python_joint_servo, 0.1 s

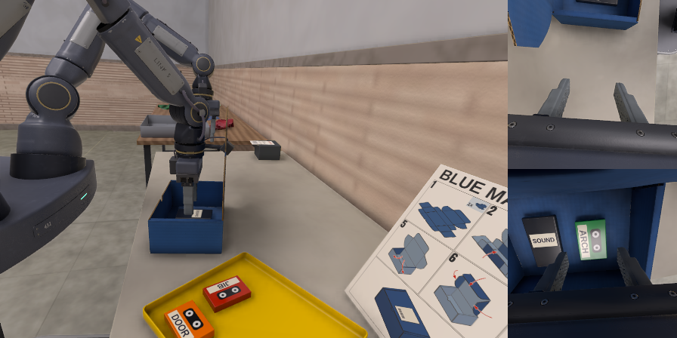R joints -41 55 -12 94 -10 43 40, 436 42 92, 0 0 -100, 1 -100 0, 64. L joints 31 21 18 100 -17 59 -95, 434 315 192, 0 -21 -98, -100 0 1, 58. Torso joints 549. Base. Camera 524 -588 397, 9 94 -32, 100 -8 6
right.servo_j([-0.710, 0.963, -0.215, 1.633, -0.175, 0.751, 0.700])
right.gripper.move(0.064)
left.servo_j([0.542, 0.374, 0.320, 1.738, -0.294, 1.034, -1.661])
left.gripper.move(0.058)
torso.move(0.549)
base.move(0.000, 0.000, 0.000)

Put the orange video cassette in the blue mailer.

right.servo_j([-0.699, 0.885, -0.214, 1.658, -0.188, 0.801, 0.656])
right.gripper.move(0.070)
left.servo_j([0.541, 0.375, 0.319, 1.737, -0.294, 1.035, -1.660])
